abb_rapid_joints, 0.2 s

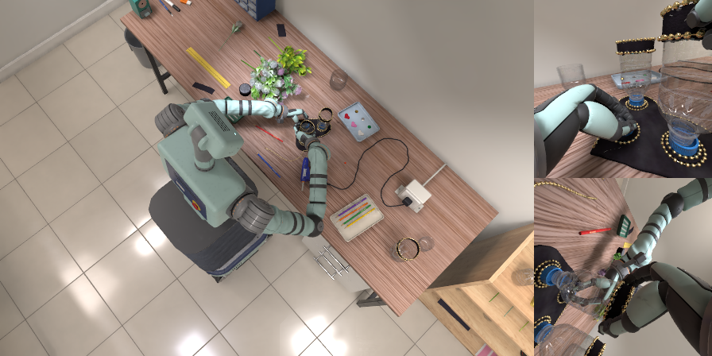R joints 37 35 -33 102 88 -54 -83, 522 -41 138, 74 36 -57, -43 90 0, 62, tips 13 3 105, 18 78 106, 3 78 105. L joints 39 23 -41 73 58 -24 41, 579 15 28, 7 -71 -70, -98 9 -19, 0, tips 17 -35 103, 18 -47 105, 4 -47 105. Torso joints 242. Base. Camera -136 -498 1753, 22 24 -95, 75 -66 1
T_ROB_R: MoveAbsJ [36.7,34.6,-32.9,101.8,87.9,-54.1,-83.2], vmax, fine, tool0;
T_ROB_R: g_MoveTo 62.5;
T_ROB_R: Set_thumb [12.7,2.8,104.8];
T_ROB_R: Set_index [17.6,77.6,105.7];
T_ROB_R: Set_middle [3.3,78.1,105.4];
T_ROB_L: MoveAbsJ [39.0,23.3,-40.8,72.8,58.0,-24.4,40.7], vmax, fine, tool0;
T_ROB_L: g_MoveTo 0.0;
T_ROB_L: Set_thumb [16.5,-34.9,103.5];
T_ROB_L: Set_index [17.5,-47.3,105.2];
T_ROB_L: Set_middle [3.9,-47.2,105.0];
Set_torso [242.1];
Set_base [0.0,0.0,0.0];

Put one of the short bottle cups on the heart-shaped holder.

T_ROB_R: MoveAbsJ [36.8,34.4,-33.0,101.2,88.1,-54.0,-83.6], vmax, fine, tool0;
T_ROB_R: g_MoveTo 47.9;
T_ROB_R: Set_thumb [12.7,15.7,104.8];
T_ROB_R: Set_index [16.9,68.3,105.6];
T_ROB_R: Set_middle [3.4,73.7,105.3];
T_ROB_L: MoveAbsJ [39.7,22.9,-41.9,70.5,59.2,-22.9,39.1], vmax, fine, tool0;
T_ROB_L: g_MoveTo 4.4;
T_ROB_L: Set_thumb [11.0,-29.9,104.5];
T_ROB_L: Set_index [18.0,-47.3,105.4];
T_ROB_L: Set_middle [3.7,-47.5,105.1];
Set_base [0.0,0.2,0.0];
